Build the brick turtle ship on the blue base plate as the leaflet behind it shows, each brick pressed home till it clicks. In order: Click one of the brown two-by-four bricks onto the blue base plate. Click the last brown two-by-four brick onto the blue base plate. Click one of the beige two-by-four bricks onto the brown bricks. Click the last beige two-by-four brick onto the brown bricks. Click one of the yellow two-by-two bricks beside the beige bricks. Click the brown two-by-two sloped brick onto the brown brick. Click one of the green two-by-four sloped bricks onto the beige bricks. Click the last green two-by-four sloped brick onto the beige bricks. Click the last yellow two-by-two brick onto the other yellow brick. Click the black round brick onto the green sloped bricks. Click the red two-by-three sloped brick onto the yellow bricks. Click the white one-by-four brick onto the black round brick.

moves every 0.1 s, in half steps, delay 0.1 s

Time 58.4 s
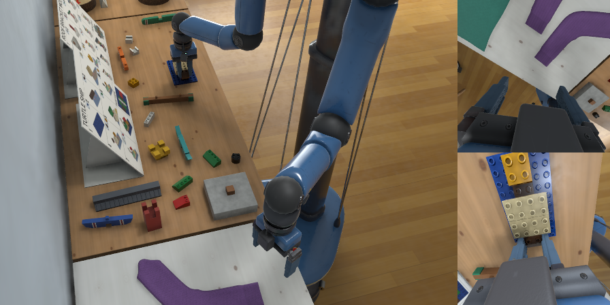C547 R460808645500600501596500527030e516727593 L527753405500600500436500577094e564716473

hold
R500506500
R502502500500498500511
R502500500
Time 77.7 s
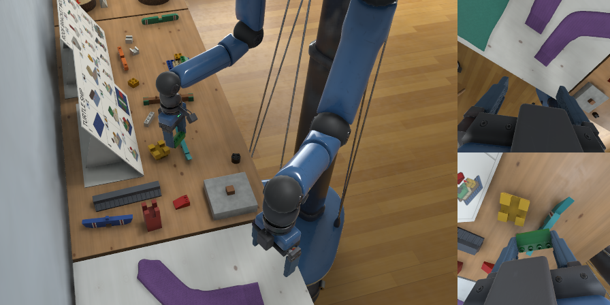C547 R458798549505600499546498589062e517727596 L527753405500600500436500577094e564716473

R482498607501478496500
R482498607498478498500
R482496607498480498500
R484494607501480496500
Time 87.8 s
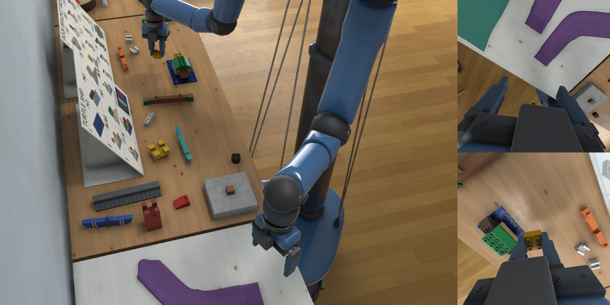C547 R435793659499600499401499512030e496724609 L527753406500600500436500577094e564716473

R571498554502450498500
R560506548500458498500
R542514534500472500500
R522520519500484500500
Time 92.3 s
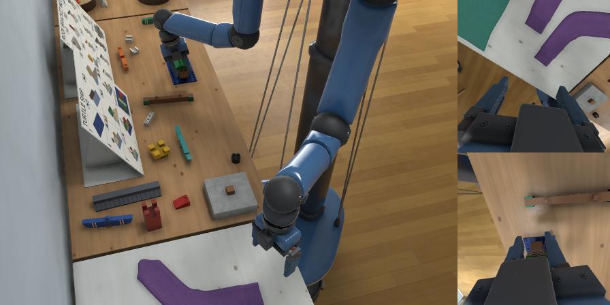C547 R460796630526597499406525476041e514727595 L527753405500600500436500577094e564716473

R524504398504498486500
R526504397506498487500
R526504397506498487500
R528502399506496489500
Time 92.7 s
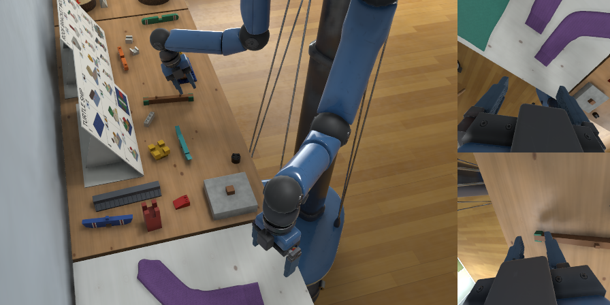C547 R466797607536593504410536476041e522727593 L527753405500600500436500577094e564716473

R532502399503496492500
R536502400503498496500
R541502403502500502500
R547502405501502506500
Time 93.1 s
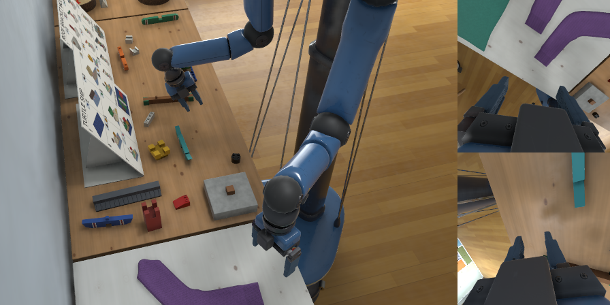C547 R473797585540591509412541475041e526726596 L527753405500600500436500577094e564716473

R553500408499502510500
R556500411496502516500
R560502413493504519500
R566500418491504523500
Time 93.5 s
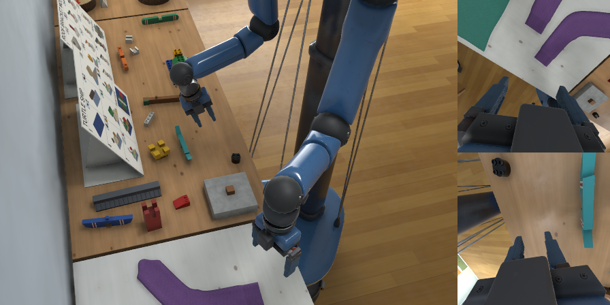C547 R486798565530595510408532476041e530725604 L527753405500600500436500577094e564716473

R565500422491504525500
R562500426491506525500
R560500429491506523500
R557502433491504521500
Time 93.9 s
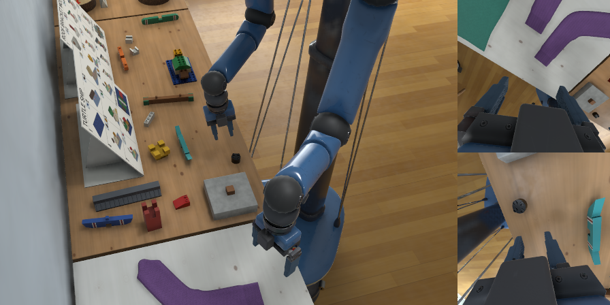C547 R500798549511599504403512478041e527723616 L527753406500600500436500577094e564716473

R545508448494504517500
R529512466495502509500
R515508480496502503500
hold
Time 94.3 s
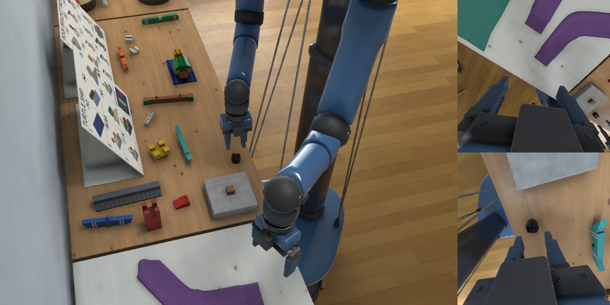C547 R508799539500600500402500480041e518724617 L527753405500600500436500577094e564716473

hold
hold
R500516500
R500532500
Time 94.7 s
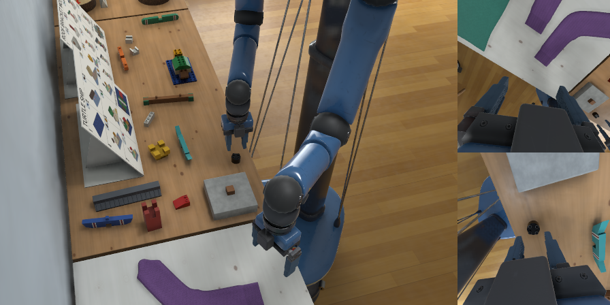C547 R509800539500600500402500480041e518724616 L527753405500600500436500577094e564716473

R500544500
R502550500
R502546500
R500536500
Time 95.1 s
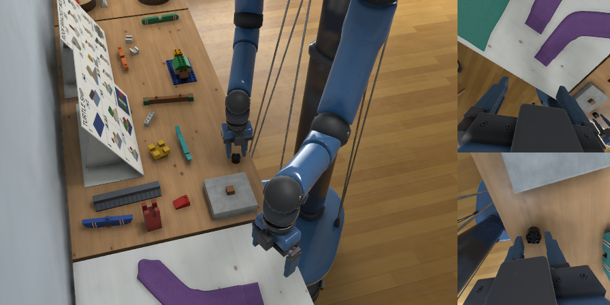C547 R509810539500600500402500480041e518725614 L527753405500600500436500577094e564716473

R500520500
hold
hold
R500498500500498500460
hold
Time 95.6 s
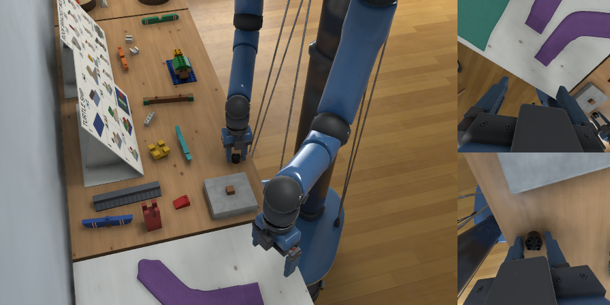C547 R509814538500600500402500480041e517725612 L527753405500600500436500577094e564716473

hold
hold
hold
hold
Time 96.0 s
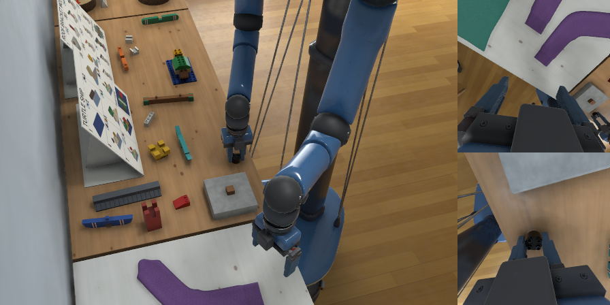C547 R509814538500600500402500479031e517725612 L527753405500600500436500577094e564716473

hold
hold
R500484500
R498466502
R495446507500502498500
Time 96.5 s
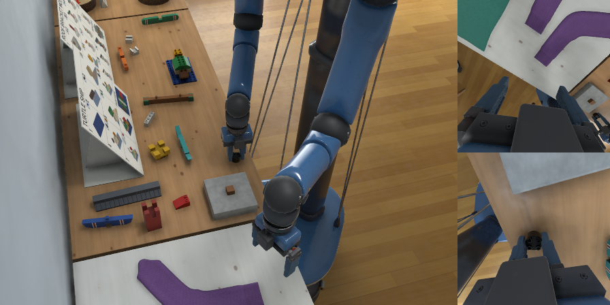C547 R509811538500600500402500479030e518725613 L527753405500600500436500577094e564716473

R486434514503504496500
R463442533507510493500
R442458557512518489500
R428476567514524488500
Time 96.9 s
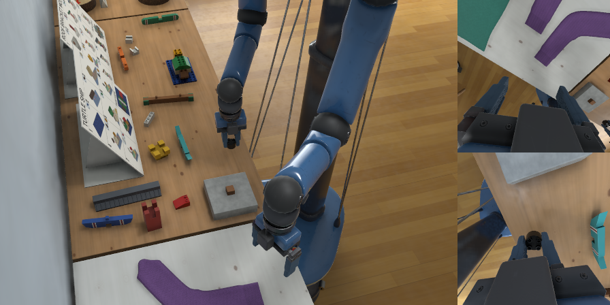C547 R503799544505600503401505485030e521724617 L527753405500600500436500577094e564716473

R424490572514524486500
R423496574516524486500
R425496575516524488500
R427496577513524490500
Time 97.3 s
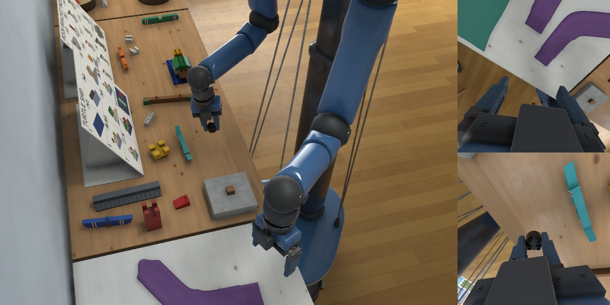C547 R486796560518598510402517505030e530724612 L527753405500600500436500577094e564716473

R431498581513524492500
R434496584509524493500
R438496586505524493500
R444496589503524494500
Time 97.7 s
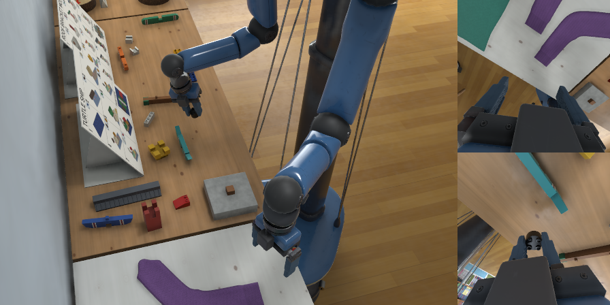C547 R471795577527596512406523525030e529726601 L527753405500600500436500577094e564716473

R449498592498524498500
R457498593496526499500
R465496598496526501500
R470496601499528506500
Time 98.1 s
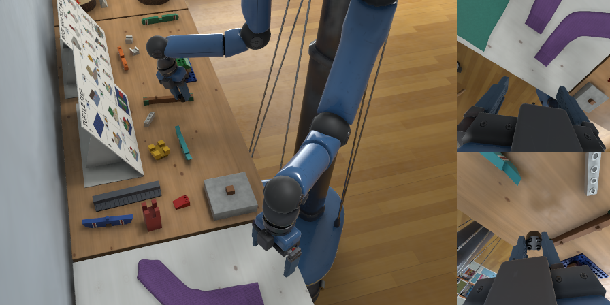C547 R461794597530595504413526542030e523727594 L527753405500600500436500577094e564716473

R476496604501530508500
R484496605505530511500
R488496605506530513500
R494496602508530515500
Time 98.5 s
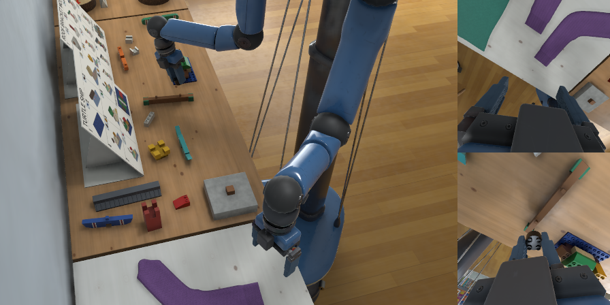C547 R456793620524597498423520561030e517727594 L527753405500600500436500577094e564716473

R499496599508530517500
R501496597508530517500
R501498595508530517500
R500502587506528517500
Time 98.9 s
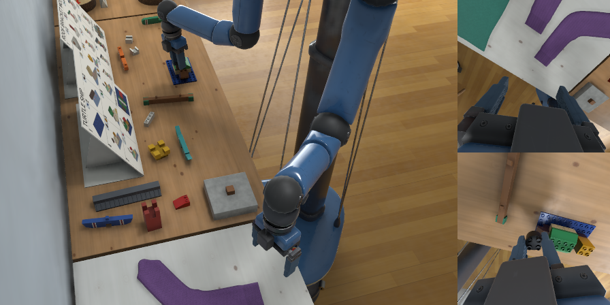C547 R456792641511599498437508578030e514727595 L527753405500600500436500577094e564716473

R500504577504526515500
R500512557503518510500
R499516534503510506500
R500512514
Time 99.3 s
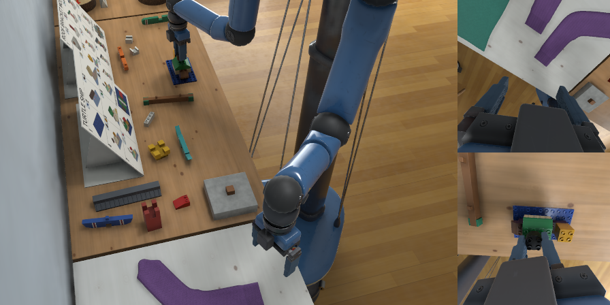C547 R456794656501600499451501587030e511727599 L527753406500600500436500577094e564716473

hold
hold
hold
hold
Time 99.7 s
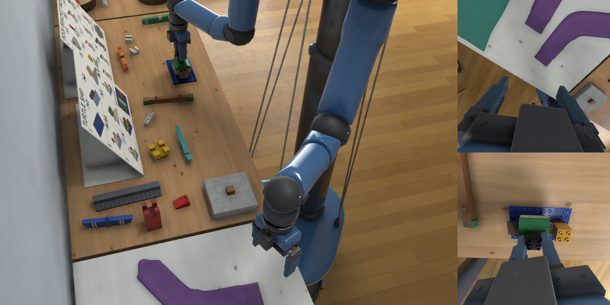C547 R456795657500600500451500587030e510727599 L527753405500600500436500577094e564716473

hold
R500502500498502500500
R500504500
R500504500
R500504500
R500506500
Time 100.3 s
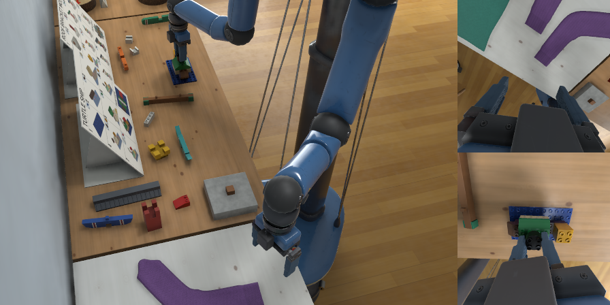C547 R456796657500600499452501588030e510727600 L527753405500600500436500577094e564716473

R500506500
R500508502
R500512500
R500516500
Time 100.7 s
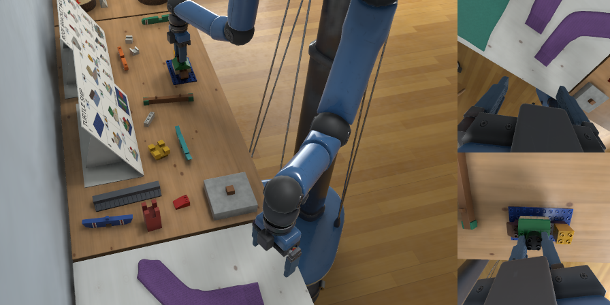C547 R456797657500600499452501588030e510726600 L527753405500600500436500577094e564716473

R500520500
hold
R500518500
hold
